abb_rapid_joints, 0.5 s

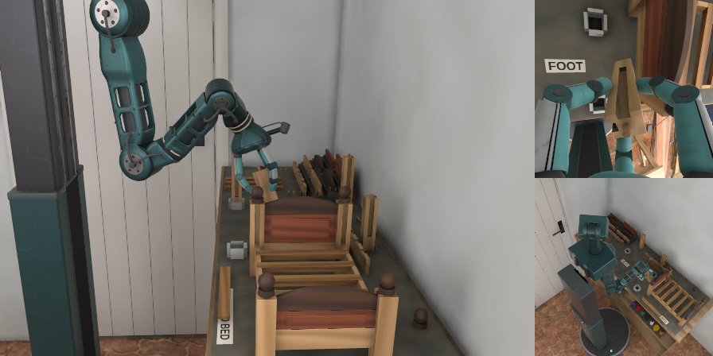R joints 20 0 137 32 -106 107, 412 -86 202, 31 -28 -91, -49 -87 9, 33, tips 0 -26 152, 22 12 152, -21 12 152. Torso joints 808. Base. Camera 298 -1215 580, 10 95 -30, 100 -10 2
MoveAbsJ [20.3,0.0,136.9,32.5,-106.0,107.4], vmax, fine, tool0;
g_MoveTo 33.5;
Set_thumb [0.0,-25.8,151.9];
Set_index [21.5,12.4,152.1];
Set_middle [-21.2,12.3,152.2];
Set_torso [808.4];
Set_base [0.0,0.0,0.0];

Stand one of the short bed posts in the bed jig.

MoveAbsJ [26.8,-3.5,133.1,39.2,-108.1,129.6], vmax, fine, tool0;
g_MoveTo 18.5;
Set_thumb [0.0,-17.0,149.3];
Set_index [14.5,3.4,148.1];
Set_middle [-13.6,4.2,148.2];
